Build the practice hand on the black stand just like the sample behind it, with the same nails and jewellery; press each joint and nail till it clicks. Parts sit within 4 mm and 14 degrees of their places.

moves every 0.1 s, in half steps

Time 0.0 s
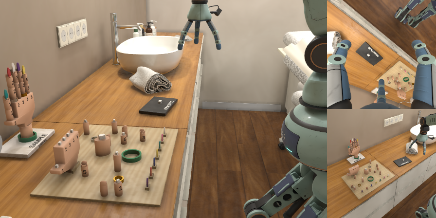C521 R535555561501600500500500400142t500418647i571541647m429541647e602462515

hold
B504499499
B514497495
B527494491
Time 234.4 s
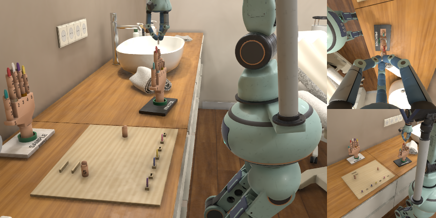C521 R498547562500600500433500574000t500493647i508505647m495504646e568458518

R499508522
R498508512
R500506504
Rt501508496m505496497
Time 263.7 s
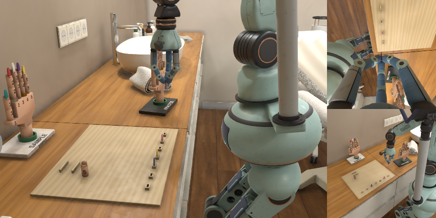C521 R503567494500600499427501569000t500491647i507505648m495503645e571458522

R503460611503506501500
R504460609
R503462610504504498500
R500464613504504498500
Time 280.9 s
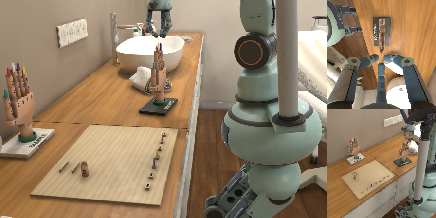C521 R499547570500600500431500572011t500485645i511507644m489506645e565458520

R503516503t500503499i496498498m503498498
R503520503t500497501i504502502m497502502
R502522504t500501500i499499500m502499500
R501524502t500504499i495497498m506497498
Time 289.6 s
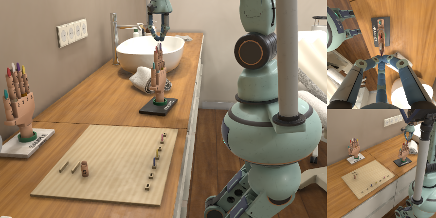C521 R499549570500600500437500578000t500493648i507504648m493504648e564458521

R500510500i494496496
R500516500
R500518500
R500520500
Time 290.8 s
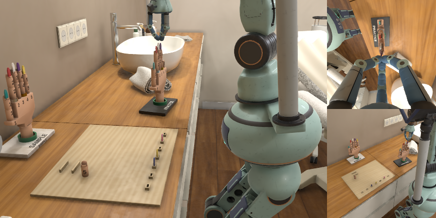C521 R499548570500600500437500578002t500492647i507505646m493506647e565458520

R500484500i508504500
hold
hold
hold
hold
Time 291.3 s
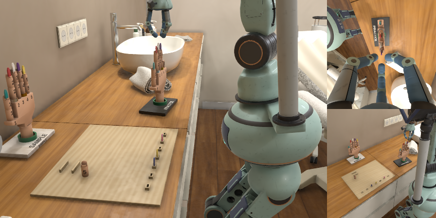C521 R499546570500600500437500578020t500482646i515509646m484509646e566458520

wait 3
R499502503t500502499i498499499m502499499
R500506504500502500500t500505498i494496497m506496497
R502512506500506500500t500501500i499499500m501499500
R504516505500506500500t500503499i496498498m504497498
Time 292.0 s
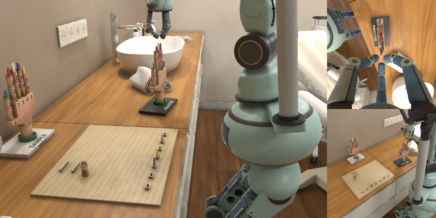C521 R499548571500600500439500579013t500485645i512507645m487507645e565458520

R502520504500506500500t500505498i493496497m506496497
R500522504t500499500i500500501m500500501
R501524502500502500500t500501500i498499500m502499500
R501524502500502500500t500496502i506503503m495503503
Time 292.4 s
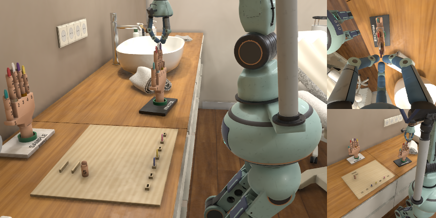C521 R499553571500600500441500581008t500487645i509506645m490506645e564458521

R500518500
R500510500
Rt500499501
hold
Rt500504500i496498500m504498500
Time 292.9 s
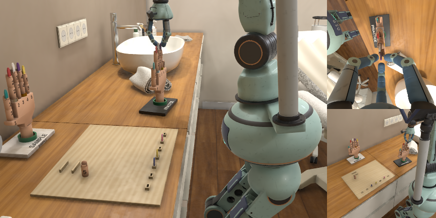C521 R499555571500600500442500581016t500484647i514508646m486508646e563459522

Rt500505500
Rt500505500i496498500m504498500
Rt500505500i496498500m504498500
Rt500505500i496498500m504498500
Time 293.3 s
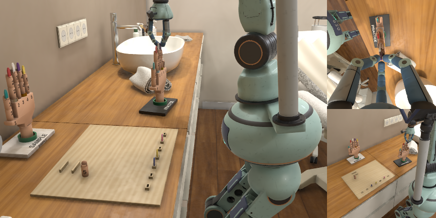C521 R499555571500600500442500581006t500489647i510506647m490506647e563459522

Rt500500499i496497500m504498500
Rt500499500i500499500m505497500
Rt500504499i497498498m502499499
Rt500509497i493496496m505497496
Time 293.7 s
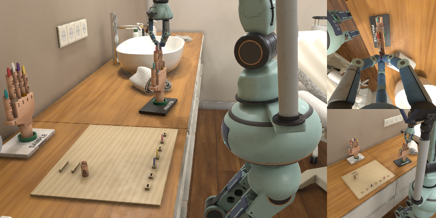C521 R499555571500600500442500581002t500489647i509505647m494503647e563459522

Rt500511495i489494493m508495493
hold
Rt500508496m506496497
Rt500505497i494495496m502498499
hold
Rt500506497
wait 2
R500498500
R500496500
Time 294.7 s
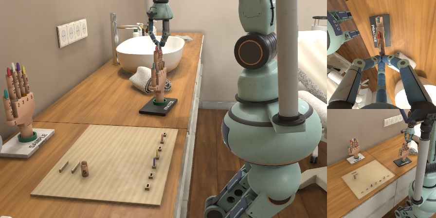C521 R499555571500600500442500581000t500491647i507505647m495503645e563459522

hold
Rt500507496i492494495m503498498
Rt500508496i491493495m504498498
Rt500509496i490493494m505497497
hold
Rt500509495
Ri491492493
Rt500507496i493494495m503498498
Rt500502499i498498498m501499499
Rt500499500i501501500m499501500
Rt500497500i503502500m497502500
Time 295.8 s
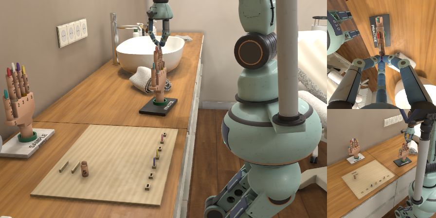C521 R499554571500600500442500581001t500490647i508506647m495503645e563459522

Rt500495500i504502500m495503500
Rt500493500i506502500m493504501
Rt500495500i504501500
Rt500498500m496502501
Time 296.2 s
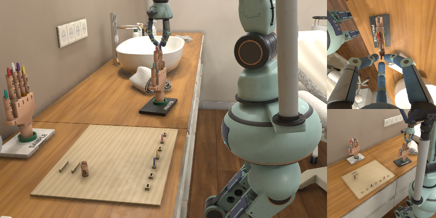C521 R499554571500600500442500581014t500484647i513508647m489507646e563459522

hold
hold
R500490500
R499478498500498500500
R497474493500486500500
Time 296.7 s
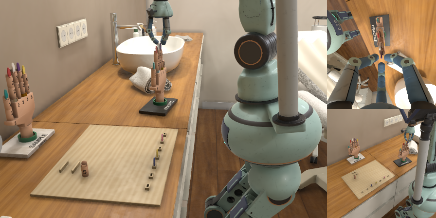C521 R499552571500600500441500581015t500484647i514508647m487507646e564458521

R494476485500472500500
R491484478500458500500
R489492474500450500500
R490496476500454500500
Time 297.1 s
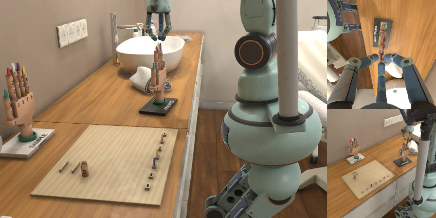C521 R497548567500600500420500560015t500484647i514508647m487507646e565458520

R492498482500466500500
R496500491500482500500
hold
hold
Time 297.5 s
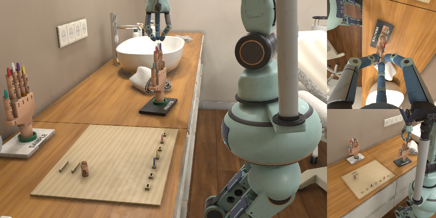C521 R496548564500600500411500546015t500484647i514508647m487507646e566458520

R500500500500498500500t500502499i499499499m501500500
R500500500500496500500t500505498i494497497m505497498
R499502498500492500500t500501500i499499500m501500500
R499504498500488500500t500503499i496498499m503498499
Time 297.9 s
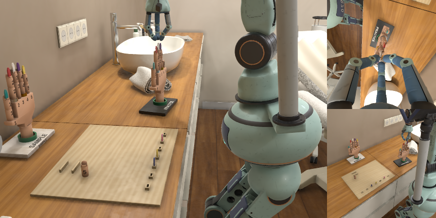C521 R496548564500600500410500543008t500487646i510506645m490506645e566458520

R499508498500488500500t500499501i502501501m498501501
R499514498500490500500
R499518498t500498501i502501501
R499520498
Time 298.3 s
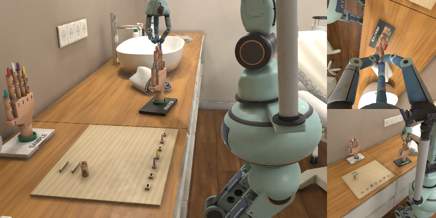C521 R496551564500600500407500537011t500486647i512507646m489507646e565458520

R500516500
R500510500
hold
hold
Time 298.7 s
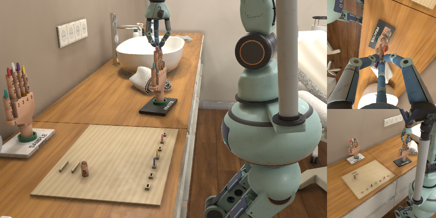C521 R496553564500600500407500537012t500486647i512507646m488507646e564458521

Rt500505500i496498500m504498500
hold
Rt500506500i496497500m504498500
Rt500501500i496497500
Ri498498500m499500500
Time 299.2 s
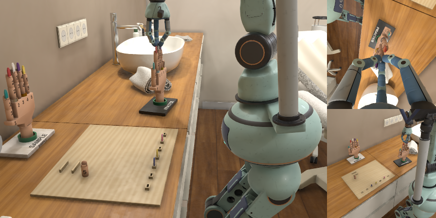C521 R496553564500600500407500537005t500489648i508505647m491506647e565458521

Rt500505497i496498497m504497497
Rt500509496i493496495m509494495
Rm508495495
Rm507495496
hold
hold
Rm506494496
R500498500
hold
R500496500
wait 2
Rt500509495i493495495m507493495
Rt500510495i492494495m508492495
Rm508492494
hold
Rt500510494
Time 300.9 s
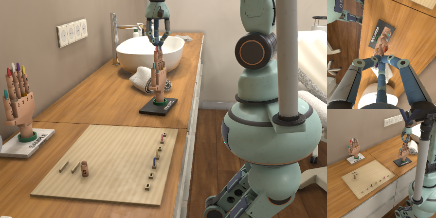C521 R496553564500600500407500537001t500491647i507504646m493505646e565458521

hold
R500496500
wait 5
Rt500505498i496497498m504496498
Rt500499500i499500500m501500500
R500496500t500498500i502501500m498501500
Rt500496500i504502500m496502500
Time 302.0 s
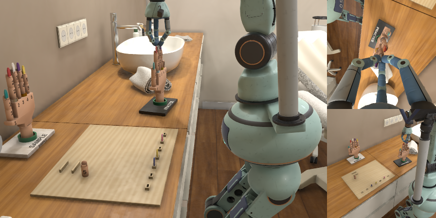C521 R496553564500600500407500537004t500489647i507505646m492506646e565458520

hold
Rm498501500
R500500500t500499499i502501500m499500500
Rm499500500
R500498500
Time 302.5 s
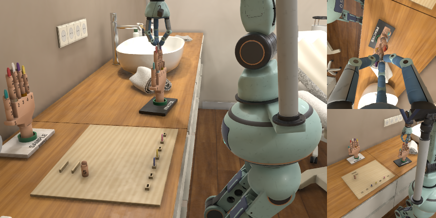C521 R496552564500600500407500537011t500486646i511507646m489507646e565458520

R500492500m499500500
R500484500
R500480500m499500500
R500478500
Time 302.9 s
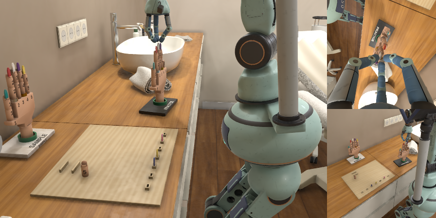C521 R496549564500600500407500537012t500485646i512507646m488507646e566458520

R500484500
R500490500
hold
hold
hold
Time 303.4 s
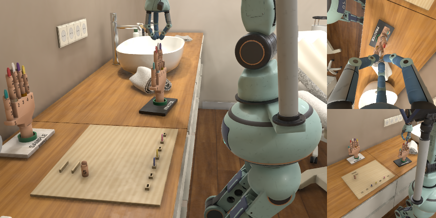C521 R496547564500600500407500537012t500485646i512507646m488507646e566458520

R496500491500498500500
R493500479t500493500i507504500m494503500
R485504459500498500500t500492500i508504500m493504500
R477510440498496501500
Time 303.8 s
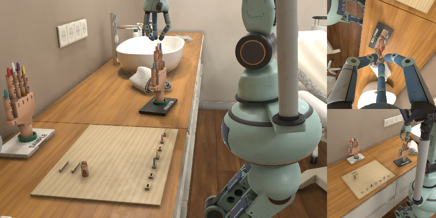C521 R494547559500600501406500535022t500480646i516509646m484509646e567458519

R471516421498492501500i504502501
R465524406500490500500
R463530401500490500500
R463534401498490501500
